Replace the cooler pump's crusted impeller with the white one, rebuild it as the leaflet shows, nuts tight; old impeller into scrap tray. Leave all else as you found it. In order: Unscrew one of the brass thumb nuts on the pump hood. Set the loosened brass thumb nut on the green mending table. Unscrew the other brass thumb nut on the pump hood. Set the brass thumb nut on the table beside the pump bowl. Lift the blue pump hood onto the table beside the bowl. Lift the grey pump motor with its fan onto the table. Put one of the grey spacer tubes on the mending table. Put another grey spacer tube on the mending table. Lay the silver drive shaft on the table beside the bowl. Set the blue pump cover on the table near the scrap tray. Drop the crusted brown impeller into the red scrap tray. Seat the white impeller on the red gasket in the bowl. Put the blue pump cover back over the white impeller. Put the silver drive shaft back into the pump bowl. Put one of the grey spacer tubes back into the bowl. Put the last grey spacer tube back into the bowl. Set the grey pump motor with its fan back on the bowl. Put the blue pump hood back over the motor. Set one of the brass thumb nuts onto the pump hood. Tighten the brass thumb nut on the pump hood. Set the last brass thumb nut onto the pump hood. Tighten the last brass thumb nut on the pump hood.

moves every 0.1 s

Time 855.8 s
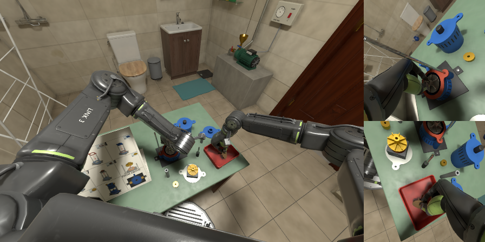C550 R552652327543586472423551537000t515539624i517552626m506545563r490543556l478542551e601567286 L484646332481598497541505409000t515464624i516446626m507455563r490457556l478458551e443555326 E511550

L500506499e501511499
L500507500e497512499
L500507500e495512499
R500500499 L499505499e496510499
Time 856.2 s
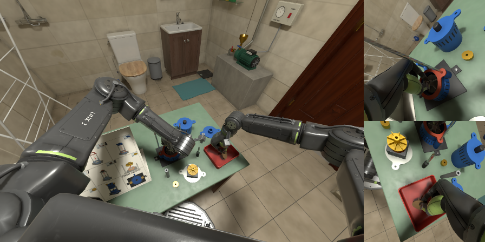C550 R552653327543586472423551538000t515539624i517552626m506545563r490543556l478542551e601567286 L484649332481598497542505409000t515464624i516446626m507455563r490457556l478458551e443559325 E511550

L499502499
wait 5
L500500499
hold
hold
Rt501506498i501494498 Lt501493498i501507498
R499499499t500502499i500498499 Lt500498499i500502499
Rt500499500i500501500 L499499499t500501500i500499500
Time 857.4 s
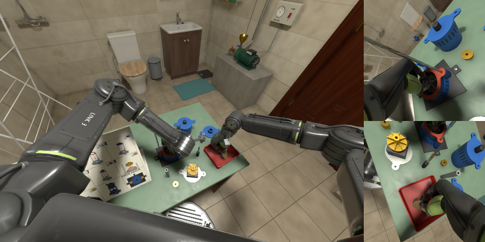C550 R552652327543586472423551538000t515538624i516552626m506545563r490543556l478542551e601567287 L484649332481598497542505409000t515464624i516445626m507455563r490457556l478458551e443560325 E511550

Rt500497500i500503500 Lt500503500i499497500
R499498499t500495500i499505500 L499498499t500505500i499495500
Rt500484500i498518499m500498504r500498503l500499504 L500496499t501514500i499484499m500502503r500502503l500501501
R499498499t500487501i498515500m500499504r500497504l500499503 L500489500t500510500i499487499m500501503r500501503l501503503
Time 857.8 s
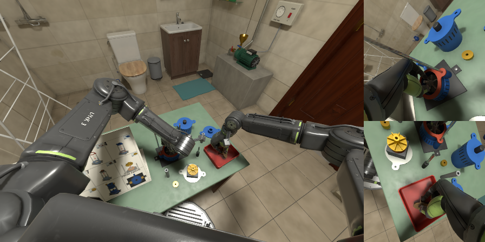C550 R552652327543586472422551538010t515528624i515563625m506544565r490542558l478541553e601567286 L484648332481598497542505409012t515473624i515435625m507456565r490458558l478459552e442560325 E511550

R498497499t500493500i499511500m500500506r500498506l501498506 L499479500500501500500t500506500m500501508r500502507l501502505
R494493498m500500503l500500503 L497467503500507499500i500498500r500501505l500501503
R490488498t500501500m500498505l500500503e498498502 L494458507499513498500m500500506r500500504l500500502e475463499
R491485498m500498504r500500502l500500502e497492504 L488453512499516497500m500500502r500500502l500500502e464457494
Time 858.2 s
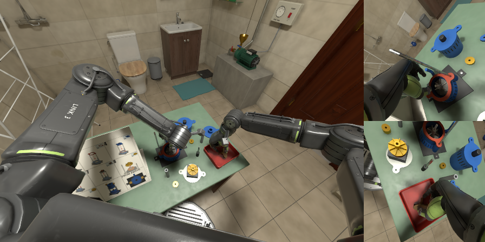C550 R549649326543586472422551538017t515524624i515570625m506543570r490541563l478540557e601567287 L482633334482598499529504405017t515476624i515430625m507457572r490459564l478461556e436550325 E511550

R494484498m500499504r500500502e499489503 L482453516498517497500m500500502r500500502e454458488
R496482499r500500502 L478455519498518498500m500500502e447463481
R499482499r500500502l500500501 L474457519499519498500r500500502l500500502
R500488499m500501501 L470460518499519497500e434488466
